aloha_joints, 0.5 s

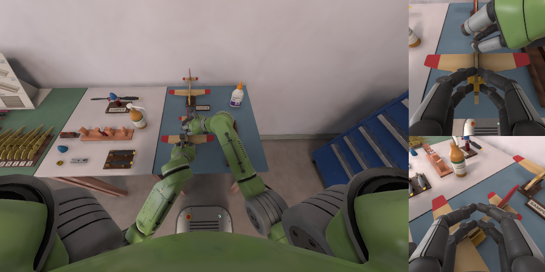R joints -21 -38 89 55 49 -75 75, 522 83 135, 45 62 -65, 81 -58 0, 0, tips 18 -6 146, 18 7 146, -18 6 145, -18 -7 145. L joints -39 -33 26 133 7 -107 153, 407 76 123, 71 0 -71, -3 -100 -3, 0, tips 18 6 146, 18 -7 146, -18 -12 147, -18 11 147. Torso joints 737. Base. Camera 100 -1 708, 53 -1 -85, -2 -100 0
[-0.686, -0.580, 0.459, 2.321, 0.130, -1.870, 2.663, 0.00, 0.018, 0.006, 0.146, 0.018, -0.007, 0.146, -0.018, -0.012, 0.147, -0.018, 0.011, 0.147, -0.361, -0.670, 1.550, 0.960, 0.859, -1.312, 1.302, 0.00, 0.018, -0.006, 0.146, 0.018, 0.007, 0.146, -0.018, 0.006, 0.145, -0.018, -0.007, 0.145, 0.737, 0.000, 0.000, 0.000]

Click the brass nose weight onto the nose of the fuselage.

[-0.688, -0.582, 0.452, 2.318, 0.122, -1.856, 2.662, 0.00, 0.018, 0.005, 0.145, 0.018, -0.004, 0.144, -0.018, -0.004, 0.144, -0.018, 0.004, 0.144, -0.360, -0.670, 1.551, 0.959, 0.859, -1.312, 1.302, 0.00, 0.018, -0.004, 0.145, 0.018, 0.003, 0.144, -0.018, 0.003, 0.144, -0.018, -0.003, 0.144, 0.737, 0.000, 0.000, 0.000]
